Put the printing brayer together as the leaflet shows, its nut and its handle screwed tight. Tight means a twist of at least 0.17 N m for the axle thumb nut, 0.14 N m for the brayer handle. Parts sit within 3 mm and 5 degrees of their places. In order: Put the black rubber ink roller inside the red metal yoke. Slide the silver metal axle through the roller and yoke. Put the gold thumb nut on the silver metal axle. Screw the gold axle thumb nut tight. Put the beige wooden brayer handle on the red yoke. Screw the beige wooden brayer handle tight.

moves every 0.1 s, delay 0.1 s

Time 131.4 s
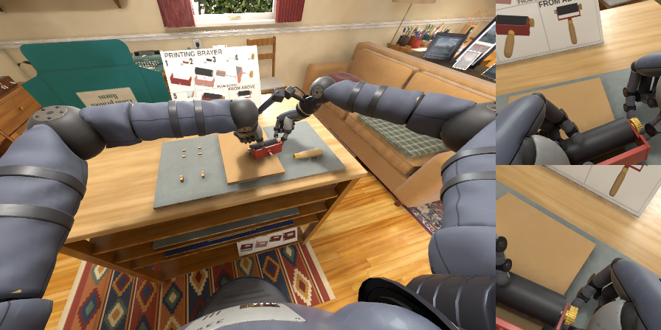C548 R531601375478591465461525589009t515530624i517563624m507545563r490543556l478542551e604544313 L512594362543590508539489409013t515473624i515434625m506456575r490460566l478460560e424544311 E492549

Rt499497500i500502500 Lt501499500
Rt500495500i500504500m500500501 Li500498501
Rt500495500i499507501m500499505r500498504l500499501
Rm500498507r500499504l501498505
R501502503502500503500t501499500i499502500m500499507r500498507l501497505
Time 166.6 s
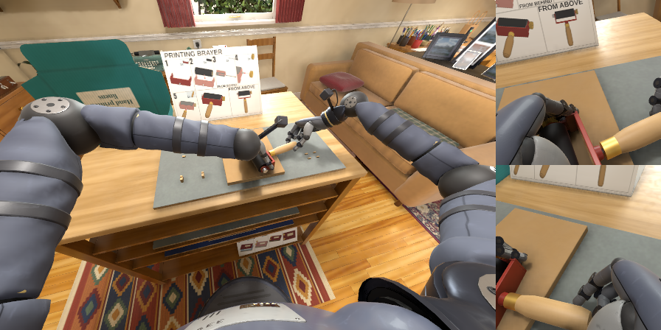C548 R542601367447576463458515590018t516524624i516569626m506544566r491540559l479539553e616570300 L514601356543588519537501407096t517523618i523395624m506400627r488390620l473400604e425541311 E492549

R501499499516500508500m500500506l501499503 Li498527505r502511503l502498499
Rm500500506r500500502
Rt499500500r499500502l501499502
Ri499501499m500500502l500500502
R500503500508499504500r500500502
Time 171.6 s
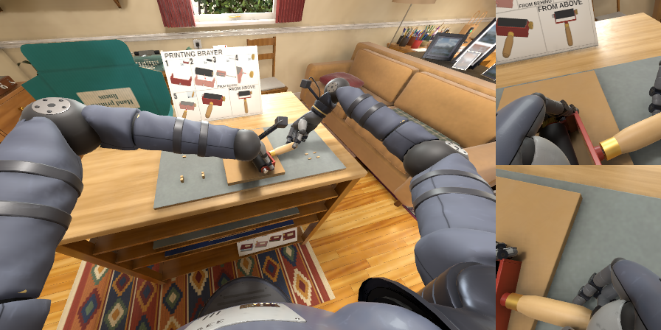C548 R542601367459562433468559574014t516527624i516568626m506544566r490541558l478540553e602566314 L514602356544588519537501407096t517523618i523394624m506401627r489391620l473398603e426541311 E492549

R502499495550498524500e558510433
R501499495548498523500i500501500e546506437
R501500495540498519500t500498500m500500502r500500502l501500502
R501502497532499516500m500500505r500500504l500500503
R500503499529499514500t499501500i499498500m500500507r500498505l501499504
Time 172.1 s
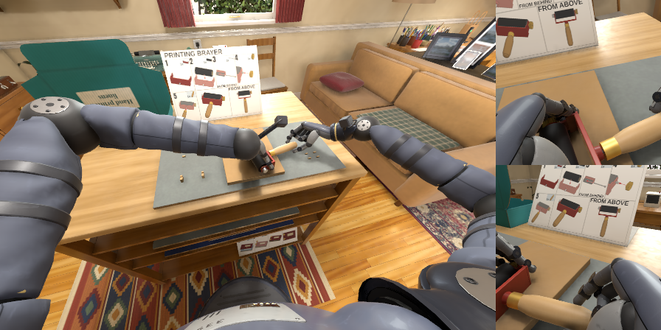C548 R542600366433574490457473586018t516524624i516570626m506544568r490541559l478540554e625572286 L514601356544588519537501407096t517523618i523394624m506401627r489391620l473398603e425541311 E492549

R500503499528500514500i500497499r500499506l500500504
R500504499528500514500t500510498i501489497m500500502r500500503l501500502
R502504501519500509500t500504500i500496500m500500501r500501502l500500502e487543476
R502502503500501500500t501510498i501490498m500500499r500501500l501500500e501503492
R499499505484501493500t501520494i503479493m500500497r500500497l500500498e515464509
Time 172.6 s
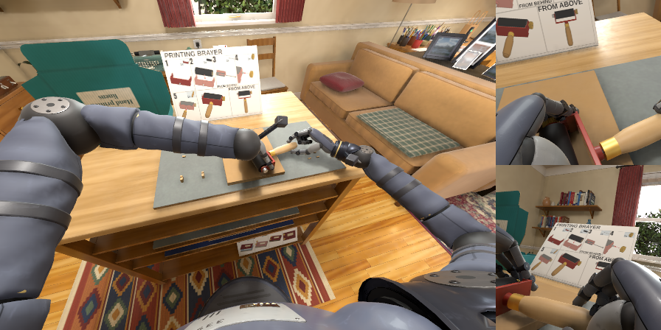C548 R542601366420557517466433566013t516527624i515566625m506543574r490540565l479539559e622592274 L514602356544588519537501407096t517523618i523395624m506401627r489391620l473398603e425541311 E492549

R498499505476501489500t502527490i504474489l501500497e516453516
R499500505472501487500t502524492i503478492m500500497e509460518
R500500505471502487500t502522493i504480493m500500497r500500497l501501498
R499500507465502484500t501520494i503481494m500500497l500500498
R499502508458502480500t501518495i502483495m500500497r500500497l500500498
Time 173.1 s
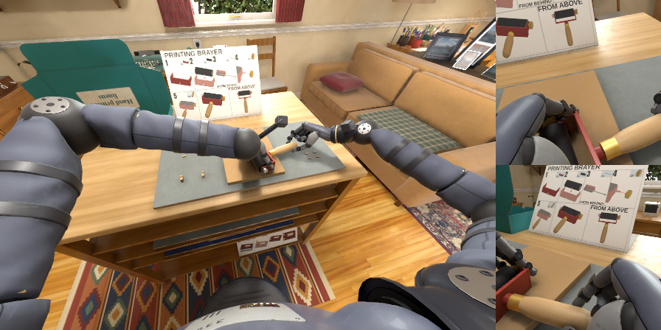C548 R542600366435575485457480588011t515528624i516565625m506544569r490540561l479540556e625575285 L514601356544588519537501407096t517523618i523395624m506401627r489391620l473398603e426541311 E492549

R498503509453503477500t500515495i501484495m500500497r500500497l500500498
R498504509450503476500t500513497i502486496m500500497l500501498
R499504507454501478500t500511497i502488496m500500497r500501498l500501498e450479550
R500504505463500482500t500509498i501489497e455479538
Rt500504499i500495499m500501500
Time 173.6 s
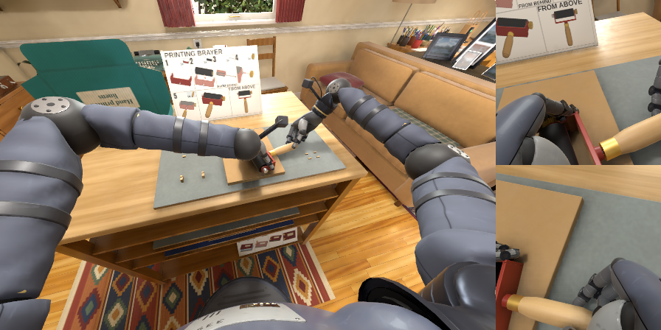C548 R541601367461556427471568568011t515528624i515566625m507544564r491541558l479540552e603567313 L514602356544588519537501407096t517523618i523395624m506401627r489391620l473398603e426541310 E492549

R502501501503500501500t500499500i500499500m500500502r500499501l500499501
R504500499524499511500t500498500i500501500
R504500497540498518500t500497500i500502500
R503499496548498523500t500497500i500503500
R503498495551498525500e557510431
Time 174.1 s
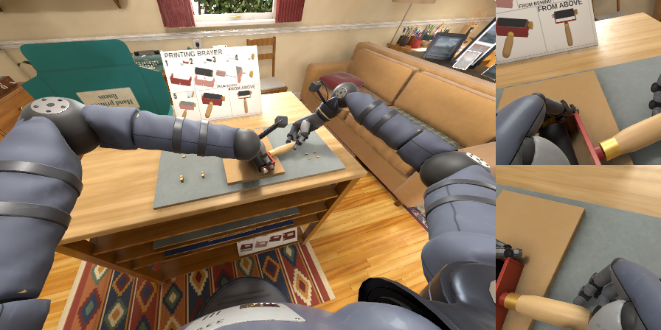C548 R542601367454571447462539584015t515526624i515569626m507544566r491540559l478539553e609568308 L514602356544588519537501407096t517523618i523395624m506401627r489391620l473398603e425541311 E492549

R503499496540499519500t500498500i500501500m500500502r500500502l501500502e540503445
R502500498520500509500m500500505r500500503l500500502
R499501501m500500506r500499503l500501504
Rm500500502r500500502l500500503
Rm500500502r500500502l500500503
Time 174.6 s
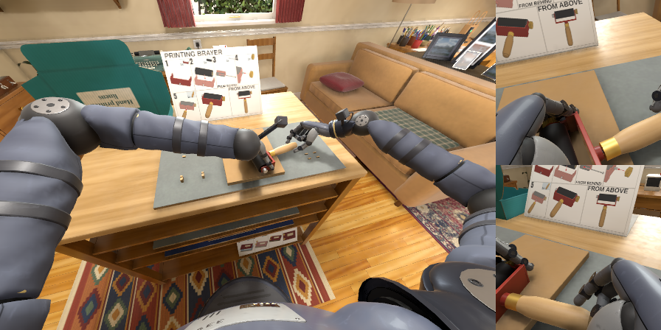C548 R542600366439576480458489590018t515524624i515570626m507543571r491539562l478540556e624572289 L514602356544588519537501407096t517523618i523395624m506401627r489391620l473398603e425541311 E492549

Rm500500502r500500502
R500502502502500502500l500500502
R500503500511499507500m500500502r499500502
R501504498521499511500
R501504498527499513500
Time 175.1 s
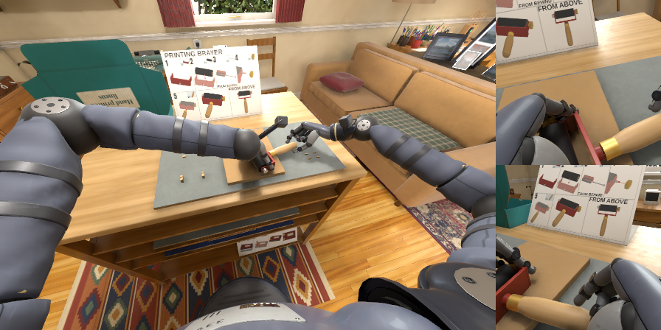C548 R542600366433574488458476587018t515523624i515570626m507543573r490539565l478540559e625573286 L514602356544588519537501407096t517523618i523395624m506401627r489391620l473398603e426541311 E492549

R500504498528499513500t500504500i500494500r500501501
R500505499528499513500
R501505501522500511500t500504500e485550473
R501503503504501503500i501496499e497514488 Lr500510503l503500500
R499501504486501494500t501509498i502489497m500500498r500500498l501500498
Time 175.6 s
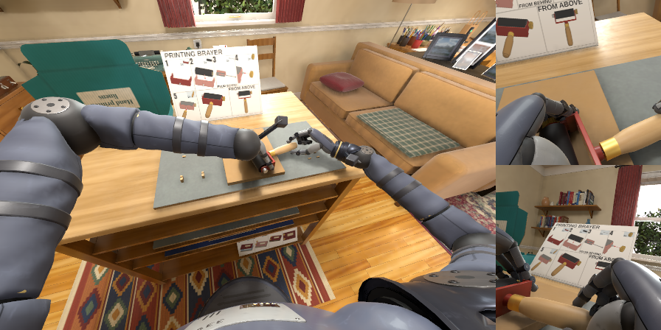C548 R542601365419556517467433566013t515526624i515567626m507543574r490540566l478540559e622592273 L514601356544588519537501407096t517523618i523395624m506401627r489391620l473398603e425541311 E492549

R498499505477500489500t501515496i503484495m500500497r500500497e517453516
R499500505473500488500i502486496m500500497r500500497l501500497e510459518
R499501505471501487500t501515496i501485496m500500497r500500497e503468520
R499501506466502484500m500500497r500500497l500500498
R499502508459502481500t501513497m500500497r500500497l500500498
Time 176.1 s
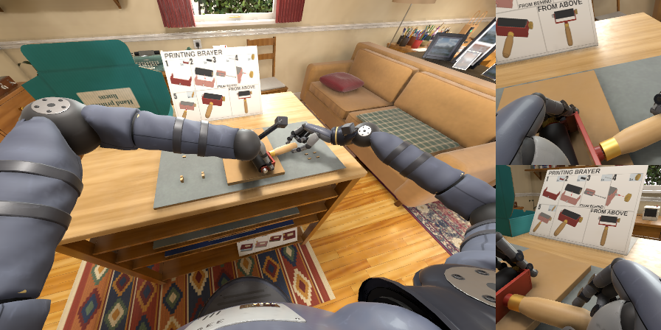C548 R541601366434574487458478588011t515528624i515566626m507543570r490540562l479540556e625577284 L514602356544588519537501407096t517523618i523395624m506401627r489391620l473398603e425541311 E492549

R498503509454502478500t501510497i502487496m500500497r500500497l500500498
R498504509451502476500t501507498i502489497m500500497r500501497l500501498
R499505507453501477500t500506499i501491498m500500497l500501498e451480552
R499504505460500481500t500506499m500501498l500501498e453480541
R500503503476500489500t500503499i500495499l500500499e473486521
